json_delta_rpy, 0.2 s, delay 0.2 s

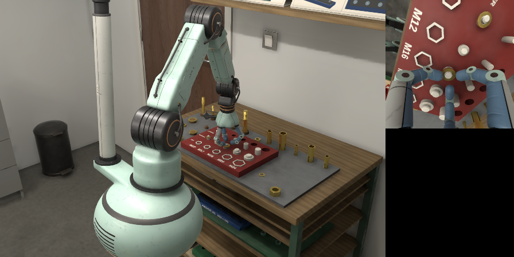R 441 161 879, 1 1 -100, 100 0 1, 27, tips 0 -23 132, 19 11 132, -18 10 132. Base. Camera -627 -891 1681, 58 69 -44, 76 -65 -3

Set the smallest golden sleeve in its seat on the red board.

{"arm": {"position": {"x": 25.5, "y": -26.5, "z": 10.1}, "grip": 0.17, "thumb": {"thumb_x": 0.0, "thumb_y": 1.1, "thumb_z": -0.3}, "middle": {"middle_x": 0.5, "middle_y": -0.2, "middle_z": 0.0}}}
